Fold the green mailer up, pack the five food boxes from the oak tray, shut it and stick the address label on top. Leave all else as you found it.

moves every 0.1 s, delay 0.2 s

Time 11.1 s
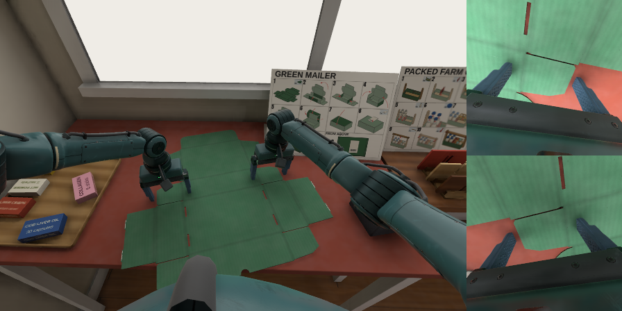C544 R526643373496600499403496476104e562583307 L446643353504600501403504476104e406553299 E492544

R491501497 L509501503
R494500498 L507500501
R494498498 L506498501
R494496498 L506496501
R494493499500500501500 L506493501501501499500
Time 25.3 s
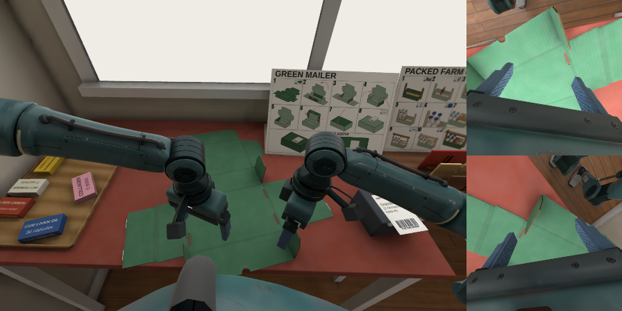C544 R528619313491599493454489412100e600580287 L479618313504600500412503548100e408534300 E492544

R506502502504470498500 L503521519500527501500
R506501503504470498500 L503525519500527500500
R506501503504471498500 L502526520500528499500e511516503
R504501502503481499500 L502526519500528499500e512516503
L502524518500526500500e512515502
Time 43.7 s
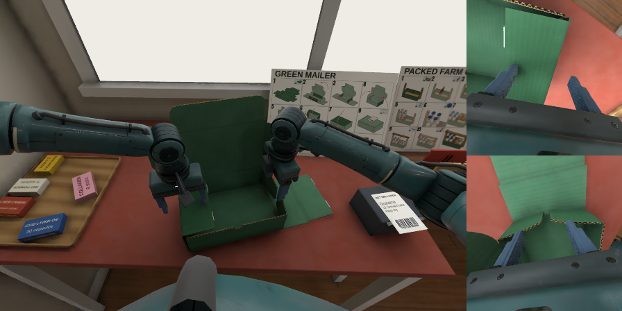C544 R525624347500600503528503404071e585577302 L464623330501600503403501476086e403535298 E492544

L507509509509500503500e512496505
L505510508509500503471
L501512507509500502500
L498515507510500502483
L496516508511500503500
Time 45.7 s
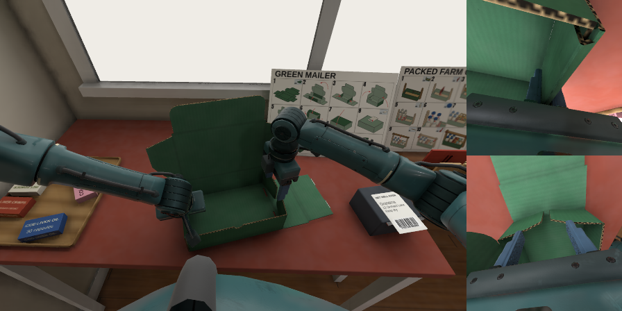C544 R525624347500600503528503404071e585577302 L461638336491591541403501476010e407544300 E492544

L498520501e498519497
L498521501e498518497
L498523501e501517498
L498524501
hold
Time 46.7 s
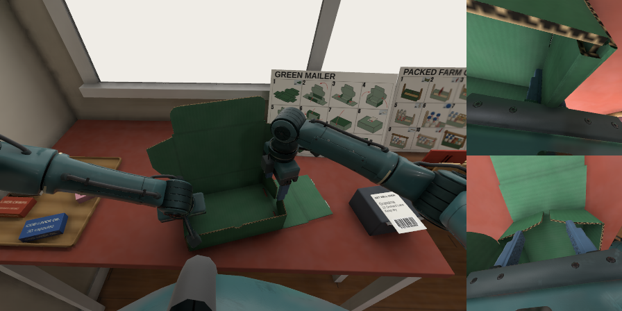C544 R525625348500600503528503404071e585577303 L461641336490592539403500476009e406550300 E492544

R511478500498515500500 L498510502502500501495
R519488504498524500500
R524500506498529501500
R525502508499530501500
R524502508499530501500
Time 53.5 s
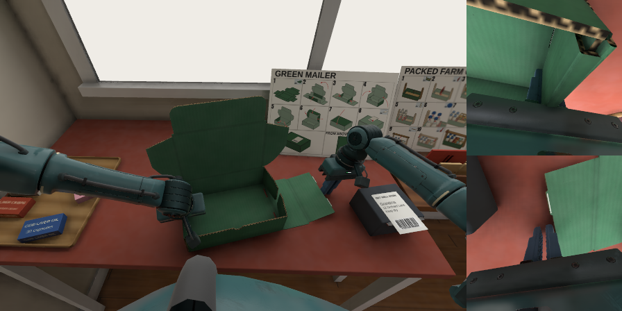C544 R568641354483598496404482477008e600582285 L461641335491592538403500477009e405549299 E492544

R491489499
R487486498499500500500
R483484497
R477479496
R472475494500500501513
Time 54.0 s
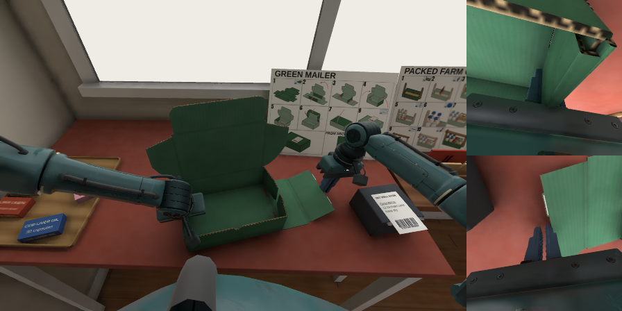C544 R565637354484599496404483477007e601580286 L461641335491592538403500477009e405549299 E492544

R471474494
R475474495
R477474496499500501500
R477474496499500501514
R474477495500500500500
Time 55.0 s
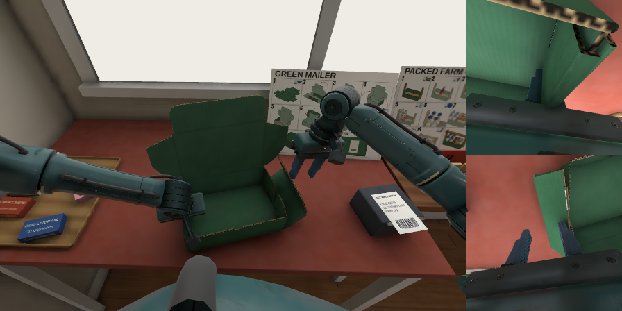C544 R542614348484599496404484478047e595579294 L461641335491592538403500477009e405549299 E492544

R473513494501500496500
R482517496501499494515
R489520498502499492500
R495522500502500492500
R497522502505500494500
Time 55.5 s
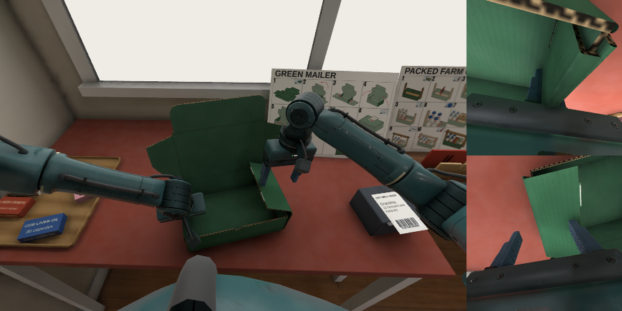C544 R525616344490600498403490477085e586581299 L461641335491592538403500477009e405549299 E492544

R497521504507500498497
R493515504508500500500
R491510504508500501479
R490508504509500502500
R493510504509500502480
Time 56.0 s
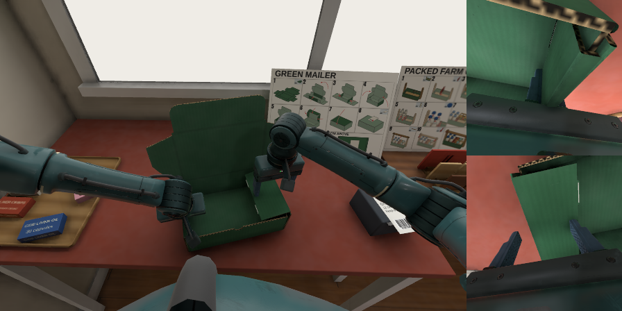C544 R522625344498600507403500477083e584584298 L461641335491592538403500477009e405549299 E492544

R496512505509500503500
R498514507510500503492
R501516508511500503500
R501518508511500503493
R502516507510501503500
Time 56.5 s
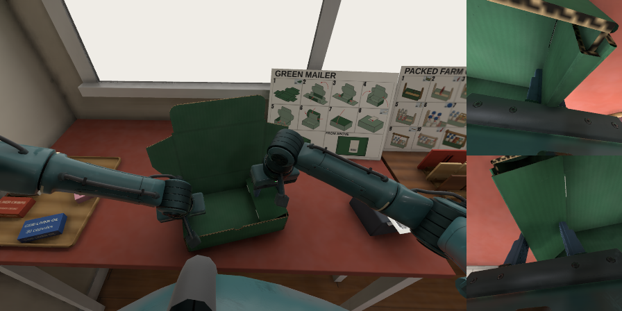C544 R519630346494597524403500477049e585587294 L461641335491592538403500477009e405549299 E492544

R502515506508500502491
R504512505505500501500
R503509503502500501490
R505507503
R505505503499500500490
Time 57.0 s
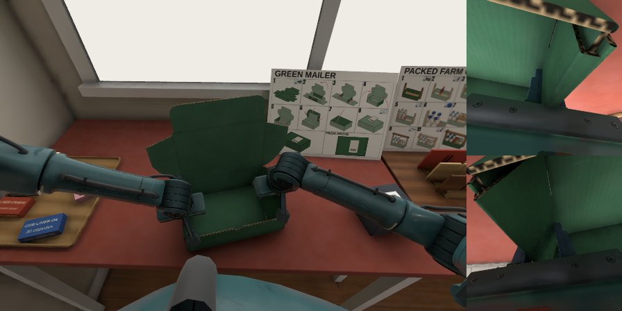C544 R520636349491591540403500477034e589589289 L461641335491592538403500476009e405549299 E492544

R506503503499500500490
R506502503499500500490
R505502503500500500491
R503503502500500500494
R502507502
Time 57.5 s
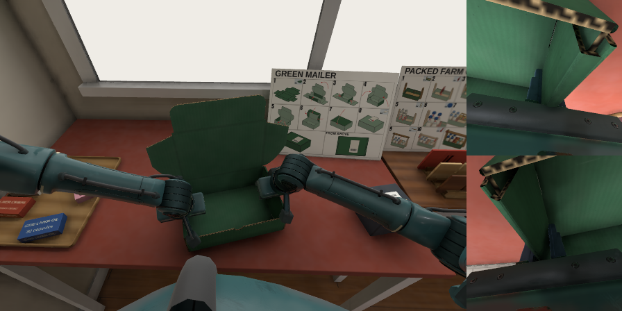C544 R523637350490591540403500477014e591589288 L461641335491592538403500477009e405549299 E492544

R501511502
R501516502
R501520501
R501521501
R501520500
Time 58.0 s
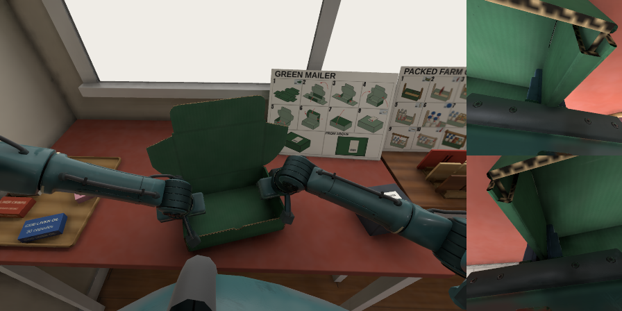C544 R523638351490591541403500477010e591589287 L461641336491592538403500476009e405549299 E492544

R501523500
R501524500
R501524500
hold
hold
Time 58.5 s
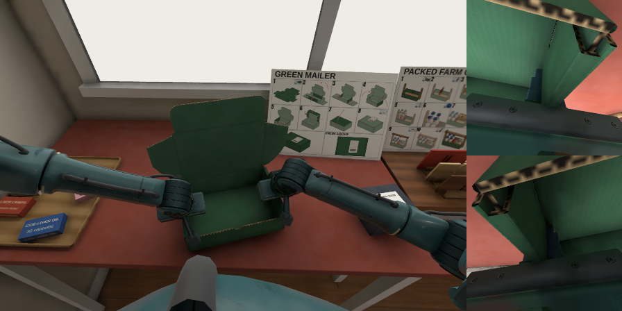C544 R523640351491591541403500477010e591590287 L461641336491592538403500476009e405549299 E492544

hold
hold
R500512500e501499500 L498506503
R499503501499500500500 L496502503
R489501505 L487501507
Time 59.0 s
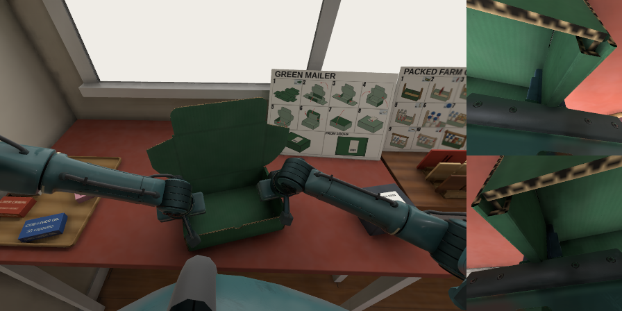C544 R523641351491591540403500477010e591590288 L461641336491592538403500476009e405549300 E492544

R477501511 L475501512
R470501513 L469502514
R471501513 L469502514501500501500e484493492
R471501512 L469502513e485492492
R471501512 L469502513e483502489
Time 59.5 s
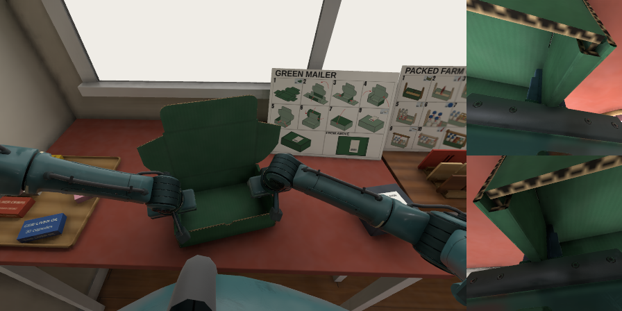C544 R516640353491592539403500477010e584591291 L454640338491592539403500476009e400548296 E492544

R471501512 L469502513e480506486
R471501512 L470502513e482504487
R471501512 L470502513
R473501512 L471502513
R482501507 L481502509
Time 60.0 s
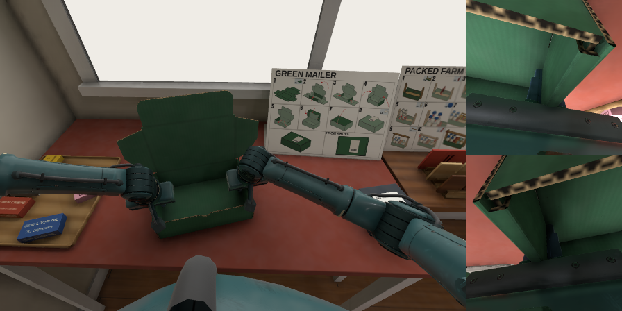C544 R501640359491592538403500477009e569592297 L439640344491592538403500477009e391547290 E492544

hold
L498502502
hold
L500500500500500500500
hold
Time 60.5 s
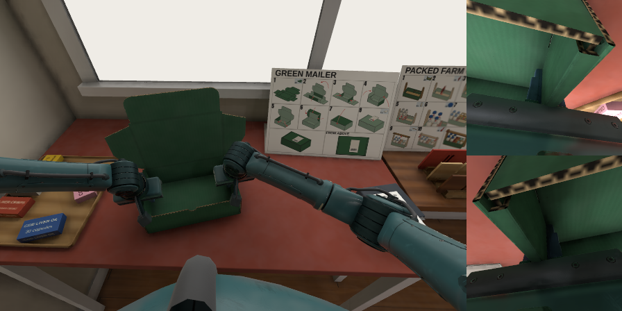C544 R494640362491592539403500477009e561591300 L431640347491592538403500477009e388547288 E492544

hold
hold
R500501501501500501517 L500501501500500500517
hold
hold
L500502500
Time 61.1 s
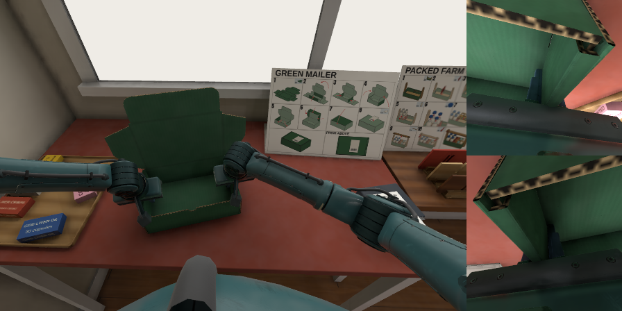C544 R494640362491592539403500477017e562591300 L431640347491592538403500477013e388547288 E492544

R501501500500500500500 L500501500
R502487497493500498500 L500487497494499499500
R503467492484500495500 L500468493484499497500
R502451490478499494500 L502452491478500495500
R504449488477499494500 L502450488476500494500
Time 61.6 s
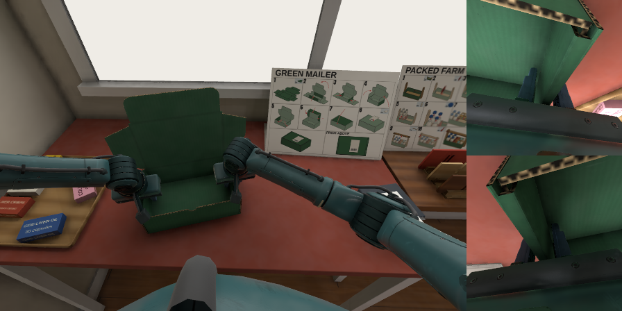C544 R494637361492594533403500477026e561591300 L431636346492594533403500476026e388545288 E492544

R513455492481500496500 L493459484481498495500
R525463497486500497500e508476513 L480472480487495496500e485486485
R538472502492500498500e527477510 L466485476493491498500e476491477
R545479505e539477506 L458494475497489499540e472495469
R549484507e542481500 L455500473499489500540e471499464
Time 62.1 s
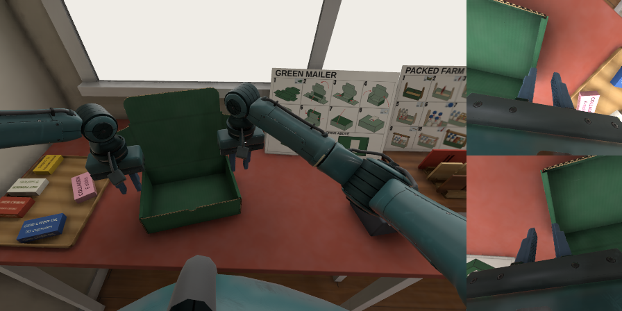C544 R500616357499600503403500477026e557578310 L428617339499600503404500473026e384534284 E492544

R549484507e541479498 L455500474499489500540e473500463
R548484507e538480495 L456500474499489500535e476501462
R547484507 L457500475500489500500e478502460
R532489505 L470501482500492500500
R514496502 L487501492
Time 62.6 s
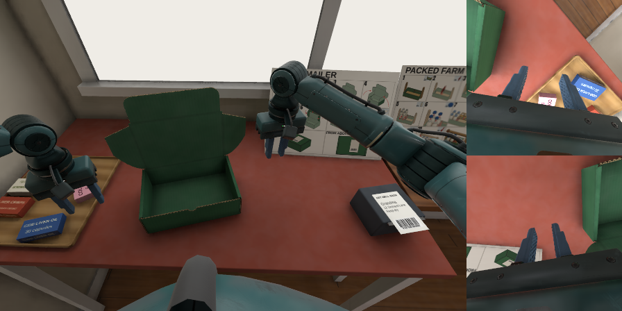C544 R527605360500600500403500477026e578567310 L403616325500600500412500453059e370533266 E492544

L498500500
R500501500
hold
hold
L500500500
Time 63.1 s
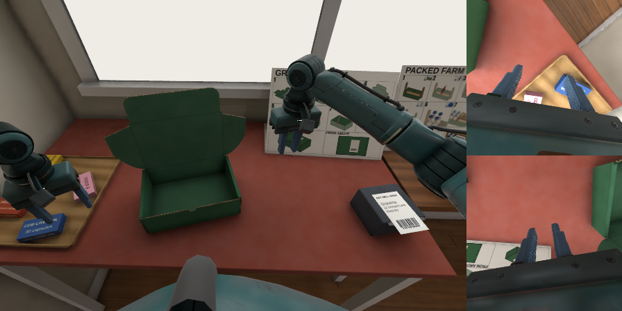C544 R533603361500600500403500477026e583565308 L397616322500600500414500449071e366534259 E492544

R500500499 L500499499
hold
hold
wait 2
B503503497
B508509491
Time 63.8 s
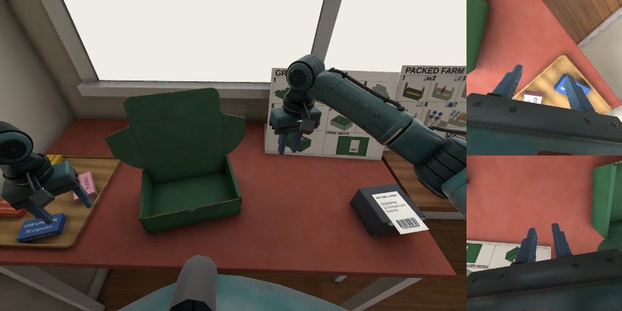C544 R533603361500600500403500477026e584565308 L397615321500600500414500449071e366534258 E492544

R499500501 B514518483
B520525477
B525530472
B528532469
B528532469
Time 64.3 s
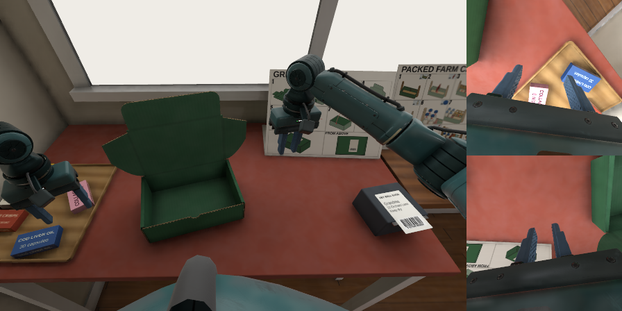C544 R532603361500600500403500477026e583565308 L397615321500600500414500449071e366534259 E492544

B526530470
B522526474
B518521480
B512514487
hold
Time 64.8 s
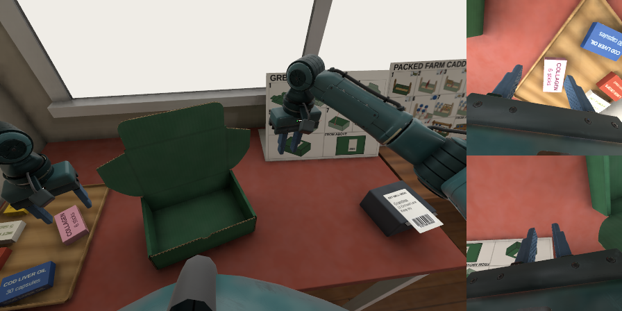C544 R533603361500600500403500477026e584565308 L398616321500600500414500449071e367534257 E492544

hold
hold
hold
hold
hold
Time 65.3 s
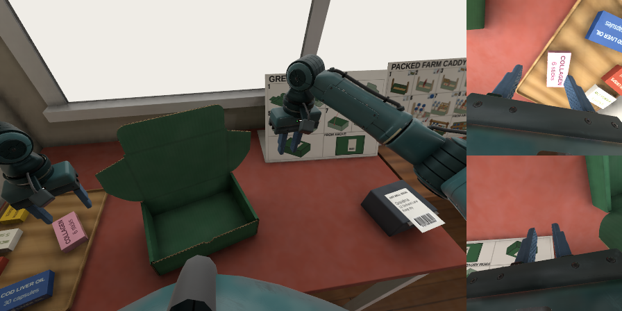C544 R532603361500600500403500477026e583565309 L397615321500600500414500449071e365534259 E492544

hold
L489510500500494500500
L478521500500489500500
L472528499500486500500
L474525499500487500500
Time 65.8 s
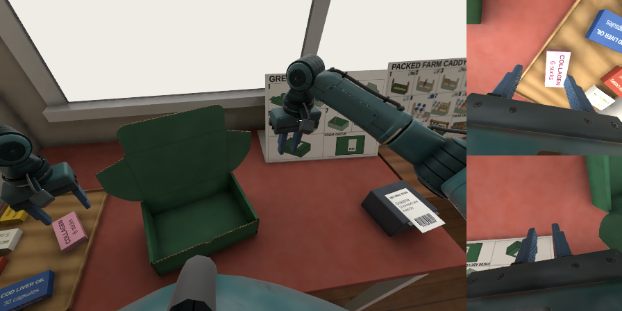C544 R532603361500600500403500477026e583565308 L394618321500600500417500444071e365534258 E492544

L483516500500492500500
hold
hold
hold
hold
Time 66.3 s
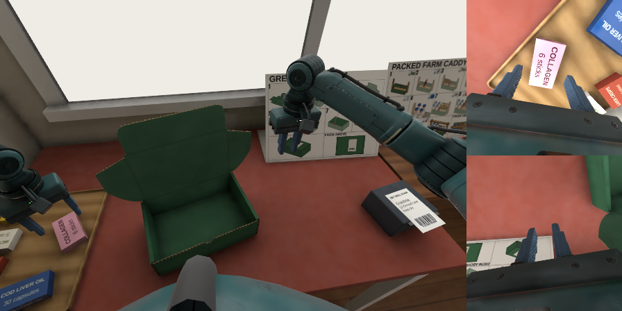C544 R533603361500600500403500477026e583565308 L386627321500600500426500433071e365538257 E492544

L499514500500499500500
L497527500
L497532499
L499527500
L500518500
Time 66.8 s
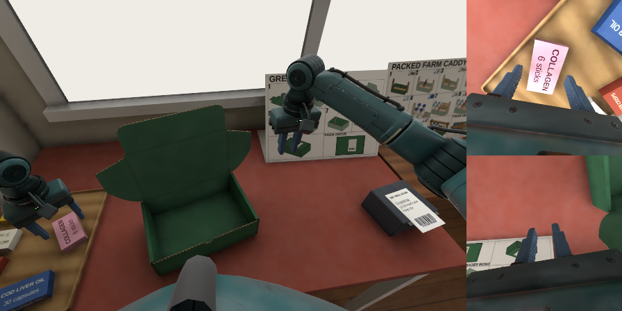C544 R533603361500600500403500477026e583565308 L385632322500600500427500432071e366540259 E492544

L500508500
L500502500
hold
L500500500500500500460
L500501500500500500460
L500501500500500500460
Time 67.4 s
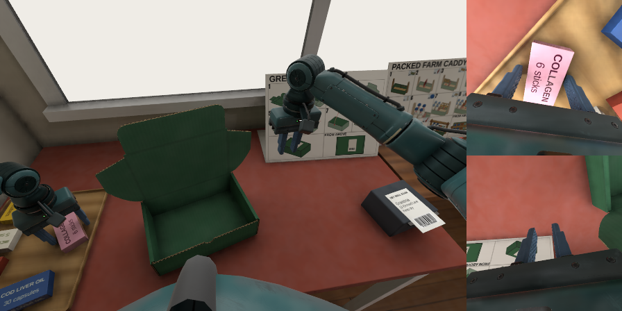C544 R533603361500600500403500477026e583565308 L385640322500600500427500432071e367544261 E492544

L500500500500500500460
L500500500500500500460
L500500500500500500490
L500500500500500500490
L500500500500500500490
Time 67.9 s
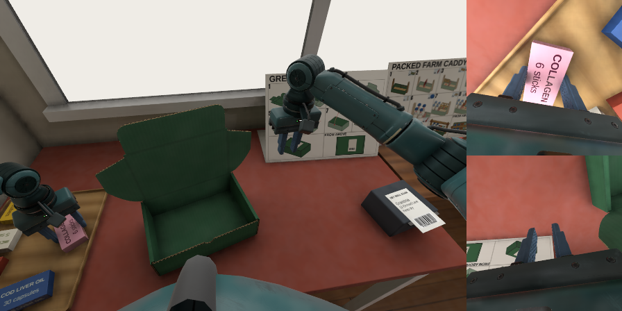C544 R533603361500600500403500477026e583565308 L385640321500600500427500432053e367544261 E492544

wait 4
L501481500
L504464498
L516460491500501500500
L529468482500503500500
L538475476500504500500
L542479474500505500500
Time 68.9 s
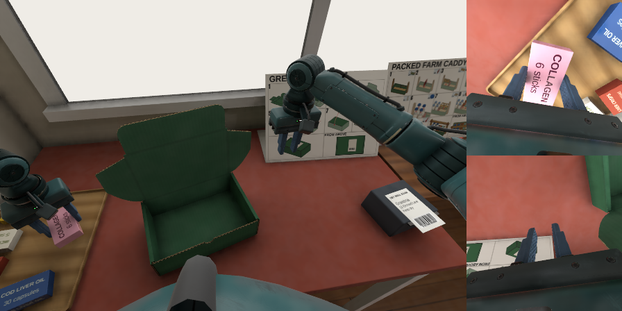C544 R533603361500600500403500477026e583565308 L390628319500600500426500433053e365540257 E492544

L544482473499505500500
L545482474499505500500
L548485479499505500500
L551489485500505500500e510495525
L553494494500505499500e518495538
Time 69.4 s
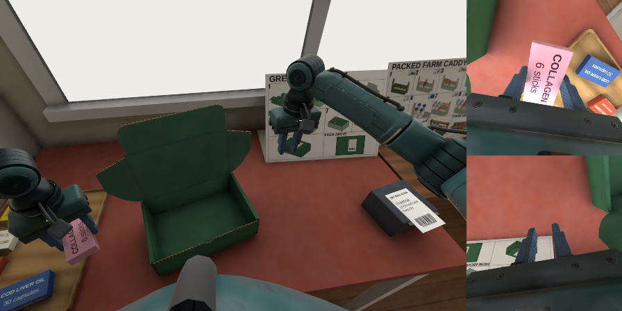C544 R533603361500600500403500477026e583565308 L409618307500600500421500439053e363537253 E492544

L554497501500504499500e524496545
L554499505499504499500e529499548
L554500506500505500500e534499548
L554500509500505500500e538499546
L553501514500505500500
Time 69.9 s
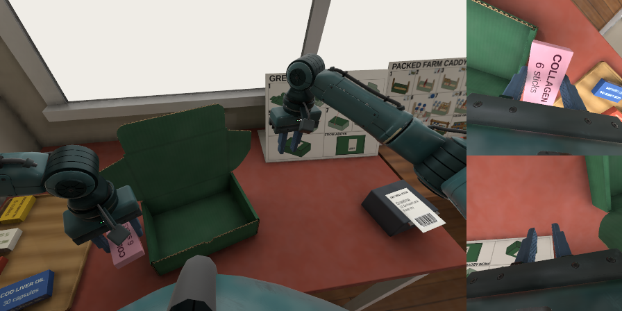C544 R532603361500600500403500477026e583565308 L439615304500600500416500446053e373535272 E492544

L549500522500505499500
L544500530501505499500
L541499536501505499500
L540500538501505500500e544502524
L540502538500505500500
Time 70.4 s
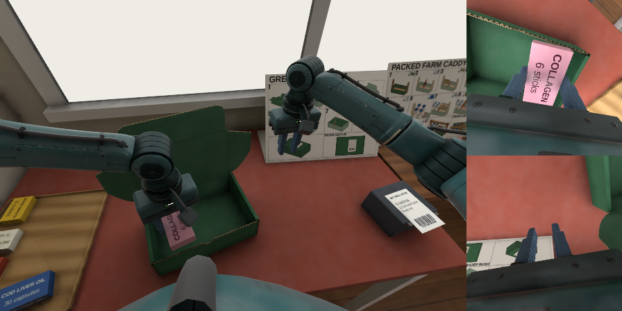C544 R533604361500600500403500477026e583566308 L465616314500600500411500454053e395537293 E492544

L537506536501504500500
L525524524501503499500
L511542511
L502552503e511527501
L499549501
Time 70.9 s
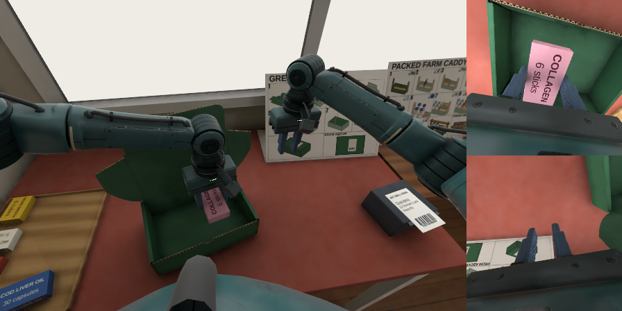C544 R532603361500600500403500477026e583565308 L482619330500600500408500460053e416541303 E492544

L499533500
L499517499
L499507500
L499506500
L500504500
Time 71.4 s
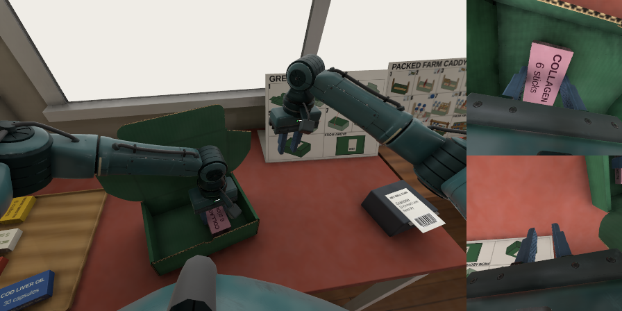C544 R533603361500600500403500477026e583565308 L483639331500600500408500461053e420553303 E492544

hold
hold
hold
L500500500500500500515
hold
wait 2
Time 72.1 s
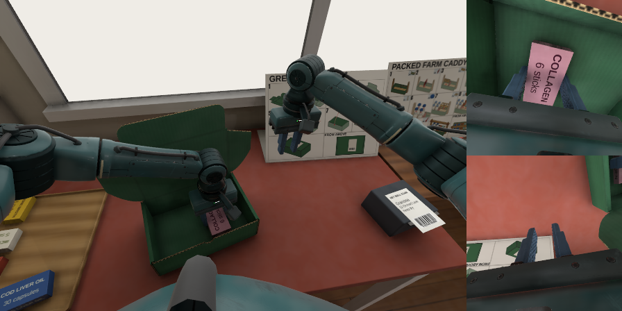C544 R533603361500600500403500477026e583565308 L483641331500600500408500461053e421554302 E492544

L500488500
L500467500
L499451501
L498446500e489467500
L488456495499504501500
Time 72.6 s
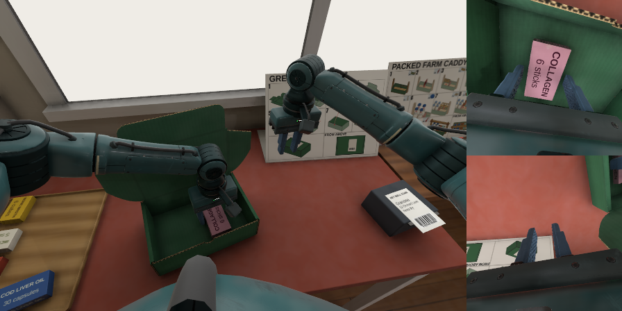C544 R533603361500600500403500477026e583565308 L483637331500600500408500461068e419551303 E492544

L472472487499512500500
L457488480499519500500
L451496478500521500500
L451500477500522500503e455493475
L451501477499522500500e457491472
